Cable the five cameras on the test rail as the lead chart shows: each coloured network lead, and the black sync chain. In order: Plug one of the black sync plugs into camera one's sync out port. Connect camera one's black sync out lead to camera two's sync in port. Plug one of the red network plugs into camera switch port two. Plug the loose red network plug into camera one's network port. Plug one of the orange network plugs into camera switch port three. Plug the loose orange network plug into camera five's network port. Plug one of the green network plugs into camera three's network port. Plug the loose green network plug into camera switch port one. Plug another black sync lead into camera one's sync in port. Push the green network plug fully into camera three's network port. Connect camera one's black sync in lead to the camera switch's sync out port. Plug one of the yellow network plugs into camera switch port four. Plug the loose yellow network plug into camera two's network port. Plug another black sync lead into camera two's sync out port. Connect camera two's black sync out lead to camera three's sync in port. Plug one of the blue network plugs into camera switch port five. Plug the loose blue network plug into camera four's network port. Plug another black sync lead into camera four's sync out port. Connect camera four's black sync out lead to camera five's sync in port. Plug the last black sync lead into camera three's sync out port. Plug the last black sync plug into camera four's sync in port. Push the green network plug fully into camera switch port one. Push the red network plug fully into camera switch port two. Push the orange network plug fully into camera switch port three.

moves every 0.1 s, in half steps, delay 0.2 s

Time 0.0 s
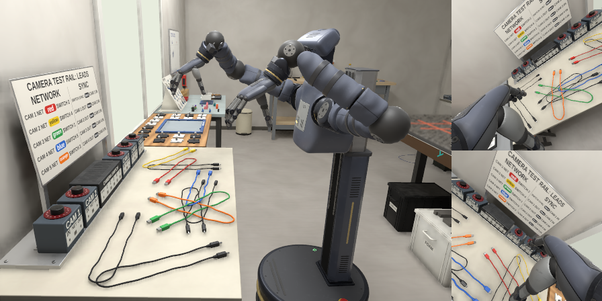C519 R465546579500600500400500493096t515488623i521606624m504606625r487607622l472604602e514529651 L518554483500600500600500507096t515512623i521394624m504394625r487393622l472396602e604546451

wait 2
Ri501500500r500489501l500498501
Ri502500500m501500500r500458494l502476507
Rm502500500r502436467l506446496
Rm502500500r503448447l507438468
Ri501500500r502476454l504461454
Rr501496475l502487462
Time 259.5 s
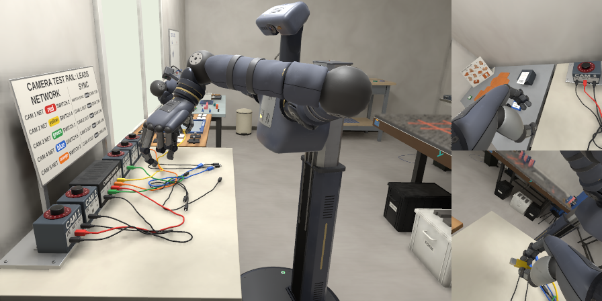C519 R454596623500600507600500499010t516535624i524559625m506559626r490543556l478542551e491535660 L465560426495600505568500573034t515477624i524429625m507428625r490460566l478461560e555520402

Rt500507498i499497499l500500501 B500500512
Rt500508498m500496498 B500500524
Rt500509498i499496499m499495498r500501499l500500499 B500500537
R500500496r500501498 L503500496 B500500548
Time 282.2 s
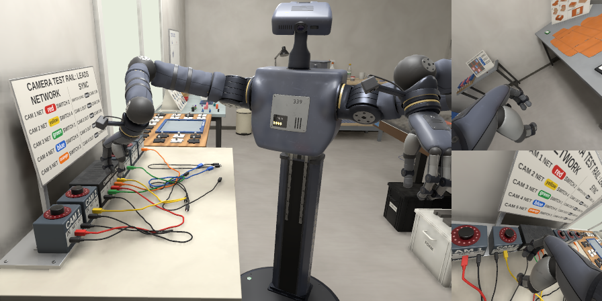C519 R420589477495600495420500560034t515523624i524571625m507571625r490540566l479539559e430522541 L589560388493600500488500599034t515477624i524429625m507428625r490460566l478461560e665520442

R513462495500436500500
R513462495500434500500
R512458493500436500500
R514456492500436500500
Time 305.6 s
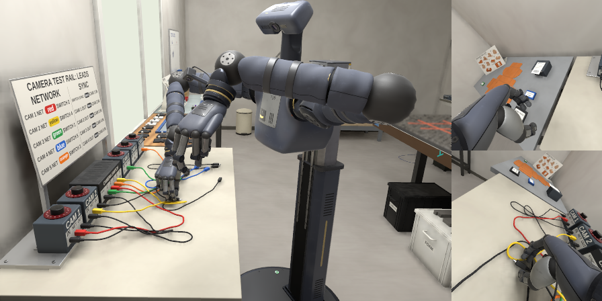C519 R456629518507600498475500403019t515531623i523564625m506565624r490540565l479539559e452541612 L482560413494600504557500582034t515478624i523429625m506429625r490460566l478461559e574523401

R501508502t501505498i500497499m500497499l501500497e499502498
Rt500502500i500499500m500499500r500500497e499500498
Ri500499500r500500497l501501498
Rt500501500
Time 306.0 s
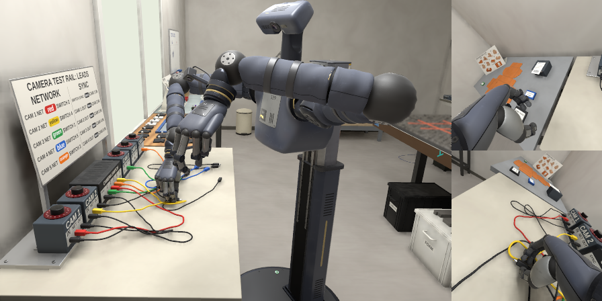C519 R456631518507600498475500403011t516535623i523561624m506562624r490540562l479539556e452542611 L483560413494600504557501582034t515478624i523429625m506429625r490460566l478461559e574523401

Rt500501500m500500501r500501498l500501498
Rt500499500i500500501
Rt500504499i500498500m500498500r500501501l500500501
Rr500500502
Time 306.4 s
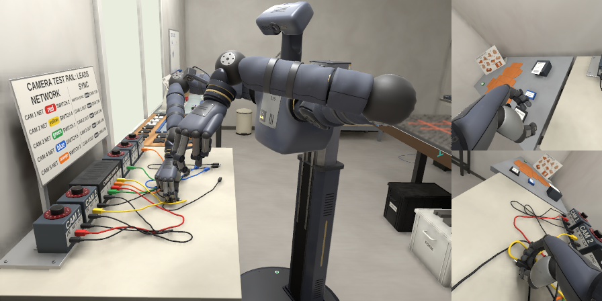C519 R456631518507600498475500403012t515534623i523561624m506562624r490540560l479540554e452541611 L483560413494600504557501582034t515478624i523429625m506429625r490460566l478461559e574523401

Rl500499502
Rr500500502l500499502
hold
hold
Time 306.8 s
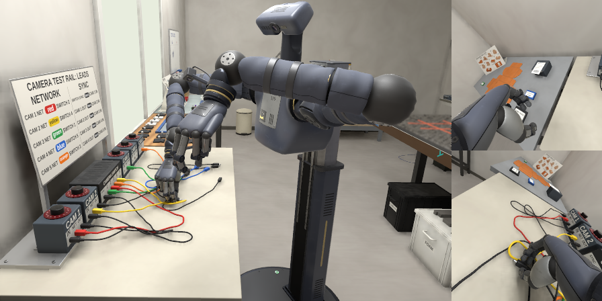C519 R456631518507600498475499403012t515534623i523560625m507561625r490541562l479540556e452542611 L483560413494600504557501582034t515478624i523429625m506429625r490460566l478461559e574523401

R501500502
R502480504
R501458502500508500500
R500440500501524502500t500503500i500498500m500498500
R501438502501540502500t500503499m500498499
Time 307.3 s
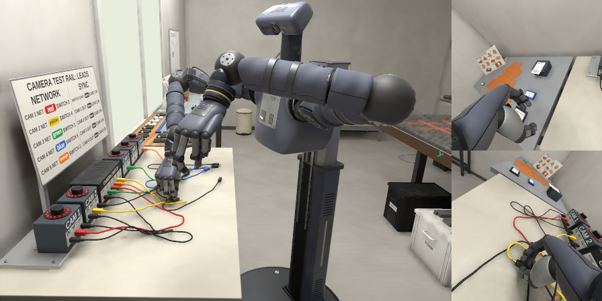C519 R456628518507600498474500403008t516537623i523559624m506561625r490541562l478539557e452540612 L482560413494600504557500582034t515478624i523429625m506429625r490460566l478461559e574523401

R496440509500552500500t499499502i500498501m500497501r500499504l500500503
R491444516500558500500t501508497i499496498m499495498r500500502l500500502e506494515
R486450521500560500500t500495502i500500501m500501501r500500503l500500502
R484458525500560500500t500504499i500497499m500498499r499500500
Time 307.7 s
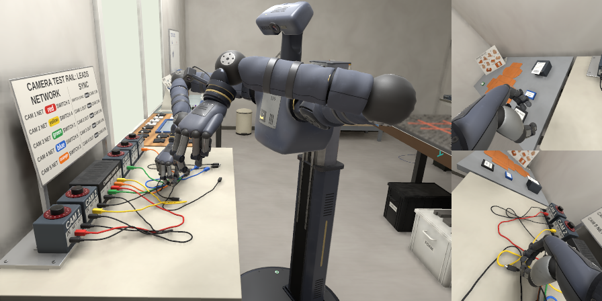C519 R456615520506600496445500417005t515538623i523558625m506558625r491540564l478539558e454540617 L482560413494600504557500582034t515478624i523429625m506429625r490460566l478461559e574523401

R486474524500550500500t499494502i501504501m500502501r500500501
R491488514t501507498i500497499m500496499r500500499l501500499
R497498504t500498501i500502501m500501501r500500501l501500500
R500500500502500499500t501505498i499497499m500498499r500500499l501500499
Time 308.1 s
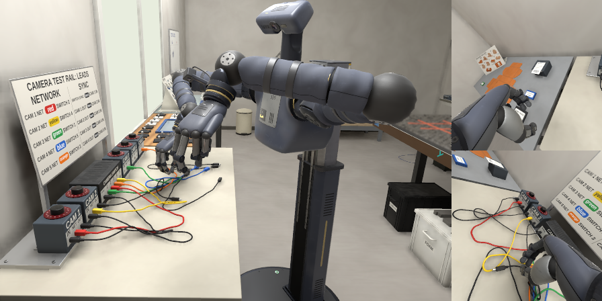C519 R453607524504600493417499444003t515539623i523557624m506557624r490540565l478539559e455538619 L483560413494600504557500582034t515478624i523429625m506429625r490460566l478461559e574522401

Rt499495502i500501501m500502501
Rr500500501l500500501
Rt499492502i501505501m500504501
R505508488500496500500t500486501i500512500m500512501
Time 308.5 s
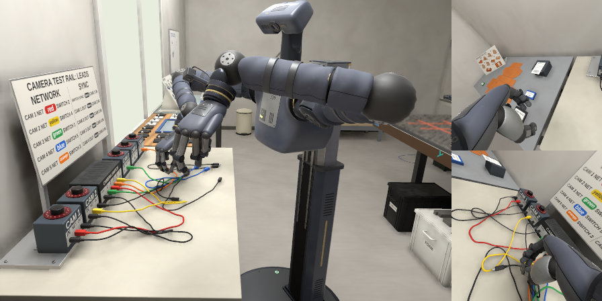C519 R453607524504600494417500444001t515540623i523556625m506556624r490540565l479539558e455538618 L482560413494600504557500582034t515478624i523429625m506429625r490460566l478461559e574522401

R512520471500492500500t500485500i500514500m500514500
R514526467500476500500i500511500m500511500
R511524474500458500500
R508522485500446500500
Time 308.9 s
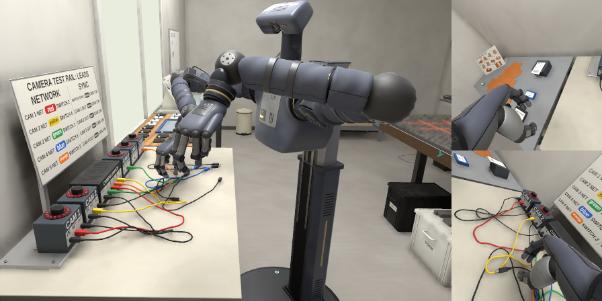C519 R454610521504600494420500440028t515526625i523568625m506568625r490540566l479539560e453539615 L482560413494600504557501582034t515478624i523429625m506429625r490460566l478461559e574522401

R503522494500442500500
R501522497498446501500e502476504
R501522497497452499500e499472494
R501526497499466498500e497488490
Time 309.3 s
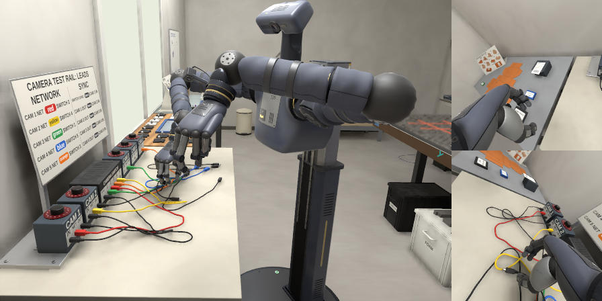C519 R456615518506600497449501414034t515522624i524571625m506571625r490540566l479539560e453539615 L482560413494600504557501582034t515478624i523429625m506429625r490460566l478461559e574522401

R500534500500482500500
R499536503
R499528503500498500500
R500516500
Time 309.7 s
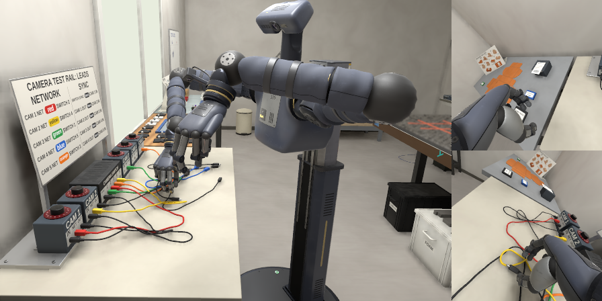C519 R456621517507600498469500405034t515522624i524571625m506571625r490540566l479539560e453537613 L482560413494600504557500582034t515478624i523429625m506429625r490460566l478461559e574522401

hold
hold
hold
R504508503500504500500t500502500i500499500m500499500
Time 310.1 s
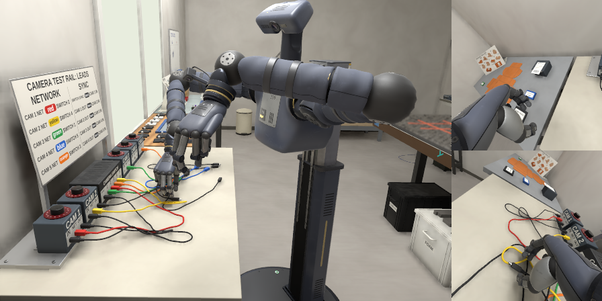C519 R456624517507600498469500405034t515522624i524571625m506571625r490540566l479539560e453539613 L482560413494600504557500582034t515478624i523429625m506429625r490460566l478461559e574522401

R504518503500508500500t500505500i500495500m500495500
R504522503500508500500t500505500
R500520500t500505500i500495500m500495500
R500518500t500501500i500499500m500499500
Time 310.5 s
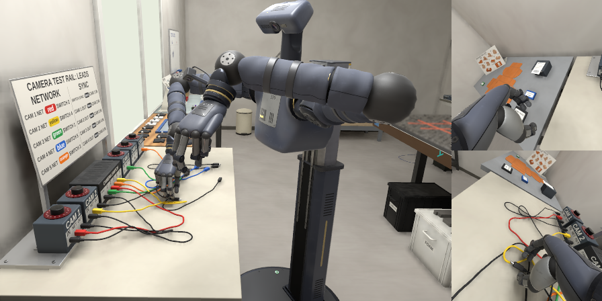C519 R456627518507600498466500406029t515525624i524569625m506569625r490540566l479539560e453542613 L482560413494600504557500582034t515478624i523429625m506429625r490460566l478461559e574522401

R500518500t501508498i500496499m500496499r500500498l500500499
R500514500t500502500i500498500m500498500r500500499l500499500
R501510502t500506498i500496499m500497499l500500499
Rt501512497i499494499m500494498r500500497l500500498
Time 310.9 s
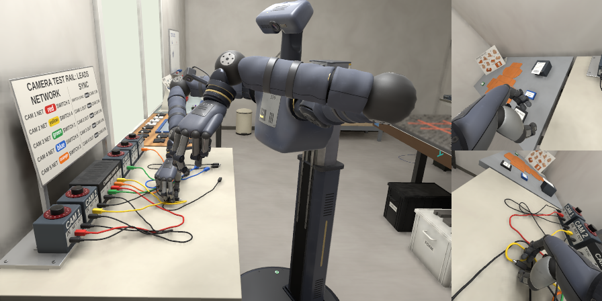C519 R456631518506600498465500406019t515531624i524564625m506565625r490540566l479539559e453546613 L482560413494600504557500582034t515478624i523429625m506429625r490460566l478461559e574522401

R501506502t500501500i500499500m500499500r500500501l501500500
Rt500504499i500498499m500497499r500500499l500500499
R501504502t499492503i500504501m500502502r500500502l500500502
Rt500492502m500503502l500500501
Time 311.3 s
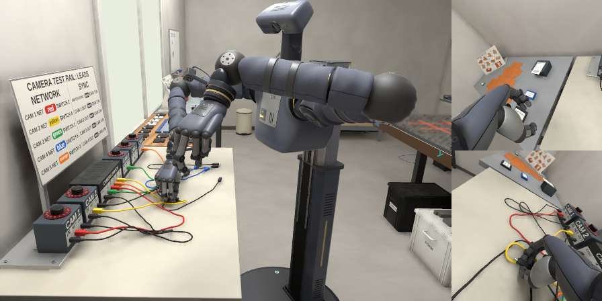C519 R456631517506600497465500406011t515535623i523561625m506562624r490540565l479539558e453547613 L483560413494600504557501582034t515478624i523429625m506429625r490460566l478461559e574522401

Rt500491502i500504501
Rt500505500i500496500m500498501
Rt500507500m500497501
Ri500495500
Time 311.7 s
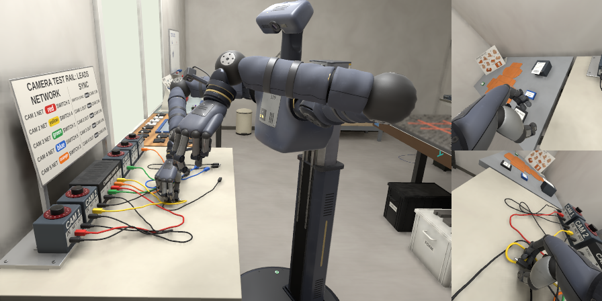C519 R456631518506600497465500406021t515528625i523565625m506562624r490540566l479539560e453547613 L483560413494600504557501582034t515478624i523429625m506429625r490460566l478461559e574522401

Rt500504500i500496500m500496501
Rt501508498i500496499m500497499
Rt502517494i499491497m500492497r500500497l500500498
R502494504t502522492i498489496m499490495l501500497
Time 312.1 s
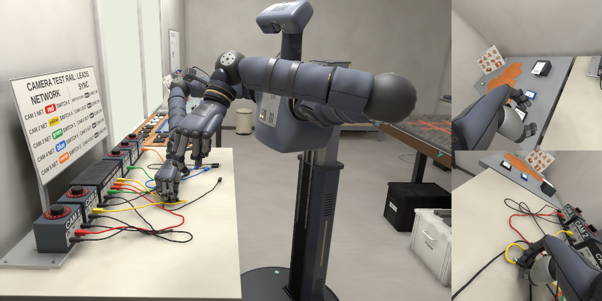C519 R456631517506600497465499406010t515535625i524560626m506560626r490540566l479539560e453546613 L483560413494600504557500582034t515478624i523429625m506429625r490460566l478461559e574522401

R502472504t502517494i498491497m499491497
R501448502500510500500t501513496i499493498m500493498r500500497l501501497
R500434500500530500500t501509497i499495498m500495498
R498434505500548500500t501508497m500496498r500500497l500500498
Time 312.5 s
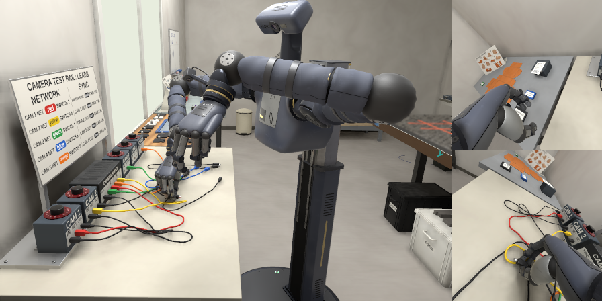C519 R456627518506600498464500407007t515537624i524559625m506559625r490540563l479539557e453545614 L482560413494600504557500582034t515478624i523429625m506429625r490460566l478461559e574522401

R493438513500556500500r500500497l500500498e503490510
R488444520500560500500i499496499l500500498
R484450525500562500500t501511497i499495499m500495498r500501497l500501498
R480460531500564500500t501513496i499494499m500494498l500501498
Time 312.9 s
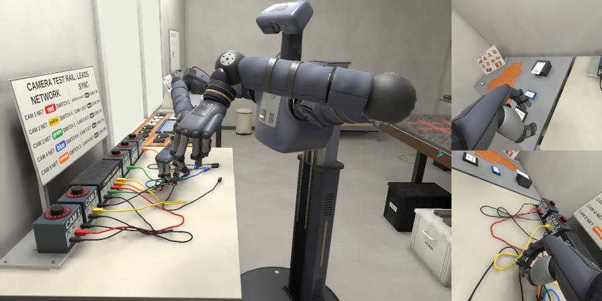C519 R455613520505600495434500425008t515536624i524559625m506559625r491540559l479540554e454542617 L482560413494600504557500582034t515478624i523429625m506429625r490460566l478461559e574522401

R479468536502564499500t501514496i499493498
R476476540502564499500t502512496i499494498m500494497r499501499l500501499
R474484541502564499500t502510497i499495498m500494497l500501499
R474490541502564499500t502508498i499496499m500495498r499501499e493494483
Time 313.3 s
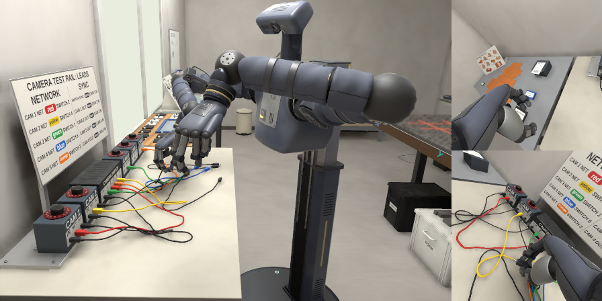C519 R451605527503600493407500464007t514537624i524559626m506560626r491541557l479541552e454541617 L482560413494600504557500582034t515478624i523429625m506429625r490460566l478461559e574523401

R474492541502564499500t501506498i499497499m500496498r500501500
R474496544503566501500l500500501
R475498543503566501500t501506498i499497499m500497498r500500502
R474500541500564500500t501505498l501499502
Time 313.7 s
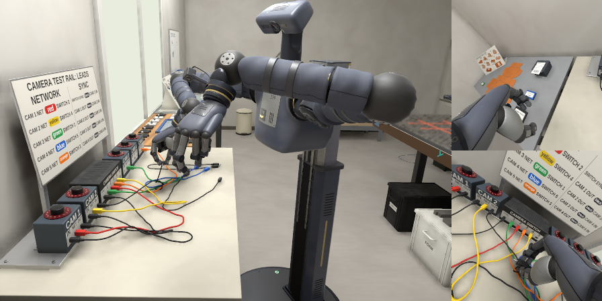C519 R445602535499600492401500511008t515537624i524559626m506560626r490542556l478542551e453540615 L482560413494600504557500582034t515478624i523429625m506429625r490460566l478461559e574522401

R474502541500564500500t501506498m500496499e496482484 Le500500500
R474504544502564499500t501507498r500500501e495458478
R473502542502564499500t501509498i499496499m500495499e496448475
R473506542502564499500t501511497i499495498m500495498r500501499l500501499e498450479
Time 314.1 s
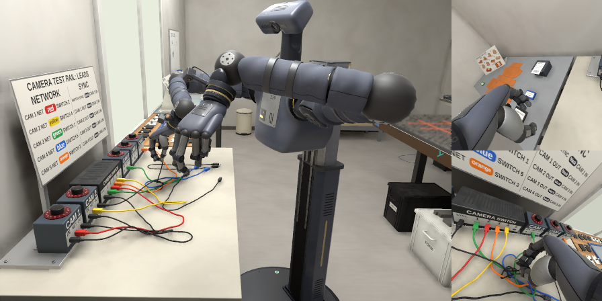C519 R438603546496600494421500561008t515536624i524559626m506559626r490542558l479541553e452537611 L482560413494600504557501582034t515478624i523429625m506429625r490460566l478461559e574523401

R472510545500562500500r500501498e499460482
R470518546500562500500t501507498i500497499m499497498e500486491
R472526545500562500500t501505498e498510496
R473536539502558499500r500500501l500499501
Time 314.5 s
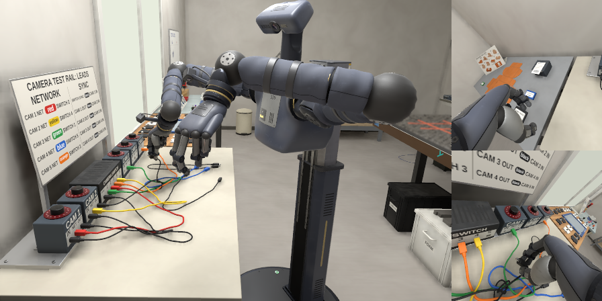C519 R432605555493600496457501590007t515537624i524559625m507559626r490543557l478542552e452530608 L483560413494600504557500582034t515478624i523429625m506429625r490460566l478461559e574522401

R472540533502552499500t500506498
R469540523500540500500t500509498i499495499m500497499
R465534512500526500500t500513496i499493498m500495498r500500499l500500499
R466526505500514500500
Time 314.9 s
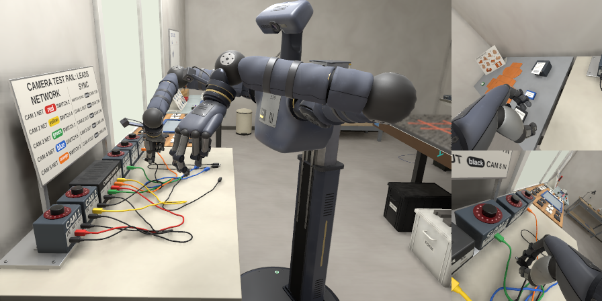C519 R427612562493600499492500600008t516537624i524559626m506559625r490543558l478541553e451534607 L482560413494600504557501582034t515478624i523429625m506429625r490460566l478461559e574522401

R470514503t500511496r500500498l500501498
R480504502t500509497i499495498m500496498
R491500500t500506498i499496498m500497499
Rt500504499i499497499m500498500r500500501l501500501
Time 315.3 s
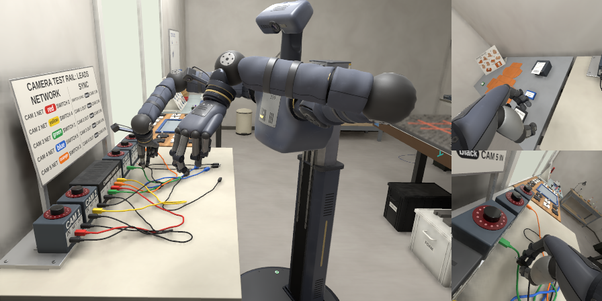C519 R420617563493600500501500600007t515538624i524559626m506559625r490542557l478541551e450538605 L482560413494600504557500582034t515478624i523429625m506429625r490460566l478461559e574522401

Rt500505499r500500502l501499502
Rt500506498i499496499m500498499
hold
Rt500505499
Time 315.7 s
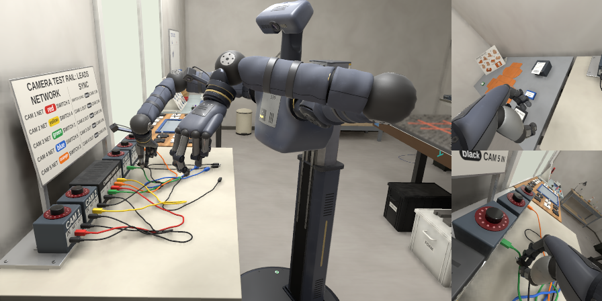C519 R419617563493600500501500600008t515537624i524560626m506559626r490542558l478541552e450538604 L482560413494600504557500582034t515478624i523429625m506429625r490460566l478461559e574522401

Rr500499501l500500501
Rt499506498
Rt499506498
Rt499505499i499497499m500499500
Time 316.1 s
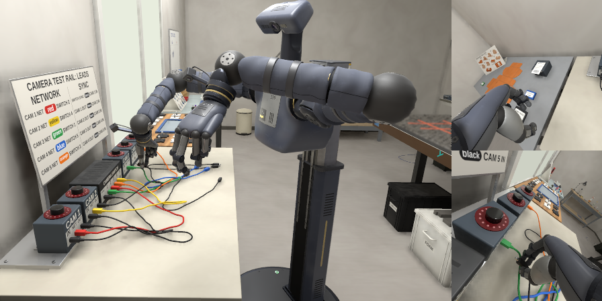C519 R419617563493600500501500600008t515536625i524559626m506559625r490542559l478541553e450538604 L482560413494600504557500582034t515478624i523429625m506429625r490460566l478461559e574522401

Rt500505499r500500501
hold
Rl501500501
Rt500504498
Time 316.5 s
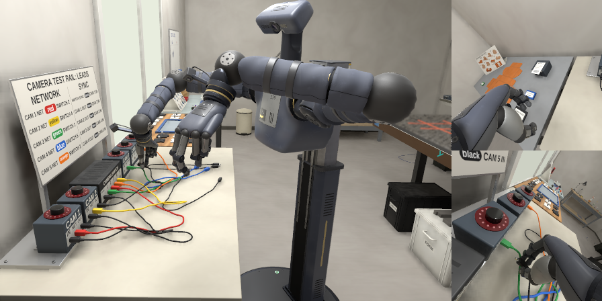C519 R419617563493600500501500600008t515537625i524559626m506559626r490541560l478541554e450538604 L482560413494600504557500582034t515478624i523429625m506429625r490460566l478461559e574522401

hold
Rt500503499i500497499r500500501
Rt500505499
Rt500507498i499496499m500497499r499500500
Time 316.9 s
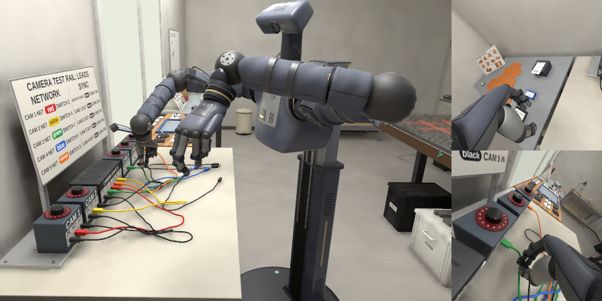C519 R419617563493600500501500600008t515536624i524559626m506559626r490541560l479541555e450538604 L482560413494600504557500582034t515478624i523429625m506429625r490460566l478461559e574522401

Rt500508498r500500498l500500499
Rt500507498m500498499
Rt500506499
R496504500503494501500t500505499
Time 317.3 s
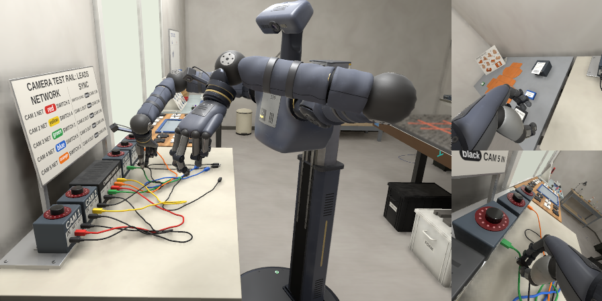C519 R419617563493600500501500600008t515537624i523560626m506559626r490541560l479541554e450538604 L482560413494600504557500582034t515478624i523429625m506429625r490460566l478461559e574522401

R479516500509480500500t500504499i500496499
R465528498512472501500i500497499r499500501
R461526499507482501500m501499500l500500501
R464518501t499503499m501500500
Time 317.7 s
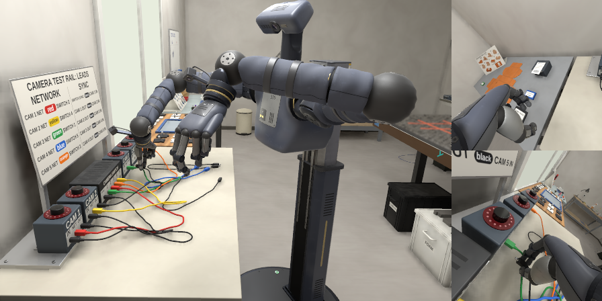C519 R416619563493600503491496600008t515536625i524559626m506559625r490541559l479541554e450539603 L483560413494600504557501582034t515478624i523429625m506429625r490460566l478461559e574522401

R471508502r500500502l500499502
R478502501i500498499
R482500501
R487500500r500500501l501500501
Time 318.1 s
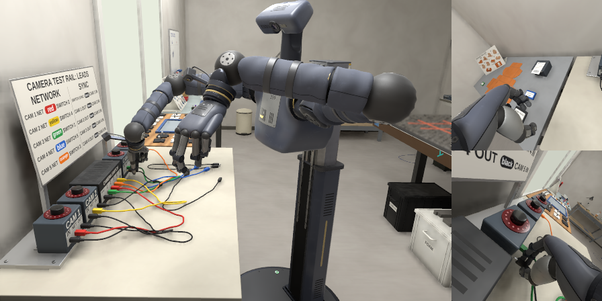C519 R409623563493600505487494599009t514536625i524559626m507559626r490541561l478540555e449541599 L482560413494600504557500582034t515478624i523429625m506429625r490460566l478461559e574522401

R491500500t501506498i499497499m499499499l501500500
R491500500r500500499
R491500500t503507498i499497499m500499499l500500499
Rt503510497i499496499m500498499r500500498l500501498
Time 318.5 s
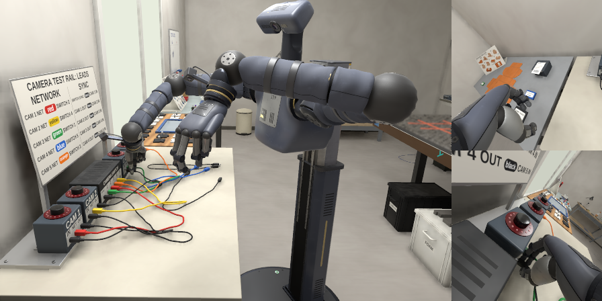C519 R407623563493600505487494599009t513536625i524559625m506559625r490541562l479540556e449541598 L483560413494600504557501582034t515478624i523429625m506429625r490460566l478461559e574522401

Rt503514496i499494498m501496499r500501497
Rt503515495l501501498
Rr500501497l500501498
R491500500t504521492i499491497m500492497
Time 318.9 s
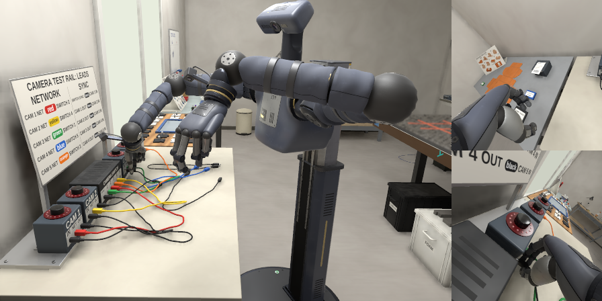C519 R407623563493600505487494599008t513536624i523559625m506559625r490542559l478541554e449541597 L483560413494600504557501582034t515478624i523429625m506429625r490460566l478461559e574522401

R487500500501504502500t506532485i497485494m500486493
R481500499501508502500t507538480i496481492m499483491l500500499
R477500499499510503500r500501499
R474500498498510501500t509538479i498482492
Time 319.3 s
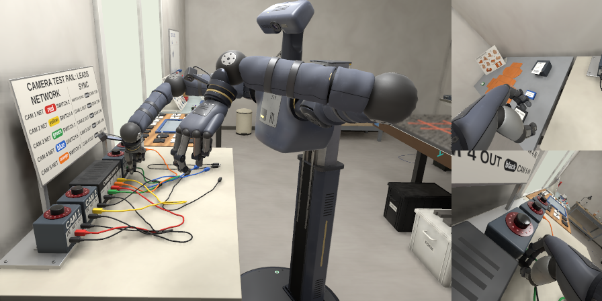C519 R407623563493600506489494599006t513537624i523558625m506558625r490542557l478541552e449542597 L483560413494600504557501582034t515478624i523429625m506429625r490460566l478461559e574522401

R476498497498508501500
R475496495499506503500t511536481m503481490r500500499
R476496497499506503500
R475496500499504503500
